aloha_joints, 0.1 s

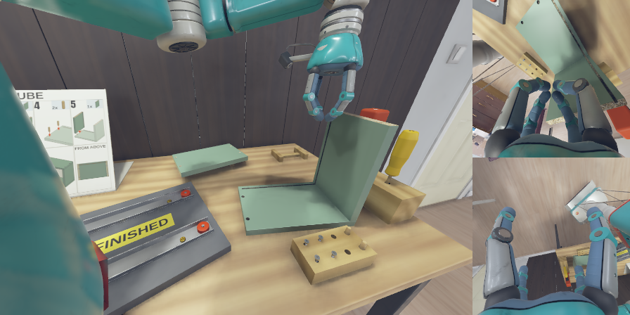R joints 9 147 4 83 -33 105 92, 305 -456 529, 0 0 -100, 0 100 0, 126, tips 0 -73 123, 72 0 123, 0 72 123, -72 0 123. L joints 79 47 -60 89 -83 98 117, 481 170 227, -12 -10 -99, 52 84 -15, 9, tips 0 13 121, 11 0 120, 0 -10 120, -11 0 120. Torso joints 444. Base. Head 46 26. Camera 141 66 288, 63 65 -43, 72 -70 0
[1.383, 0.815, -1.041, 1.549, -1.448, 1.711, 2.038, 0.07, 0.000, 0.013, 0.121, 0.011, 0.000, 0.120, 0.000, -0.010, 0.120, -0.011, 0.000, 0.120, 0.157, 2.565, 0.066, 1.457, -0.580, 1.828, 1.610, 1.00, 0.000, -0.073, 0.123, 0.072, 0.000, 0.123, 0.000, 0.072, 0.123, -0.072, 0.000, 0.123, 0.444, 0.000, 0.000, 0.000, 0.799, 0.448]

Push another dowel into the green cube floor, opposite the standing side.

[1.351, 0.818, -1.056, 1.676, -1.484, 1.682, 1.993, 0.17, 0.000, 0.018, 0.123, 0.018, 0.000, 0.123, 0.000, -0.017, 0.123, -0.017, 0.000, 0.123, 0.157, 2.565, 0.066, 1.458, -0.580, 1.828, 1.610, 1.00, 0.000, -0.073, 0.123, 0.072, 0.000, 0.123, 0.000, 0.072, 0.123, -0.072, 0.000, 0.123, 0.444, 0.000, 0.000, 0.000, 0.797, 0.448]
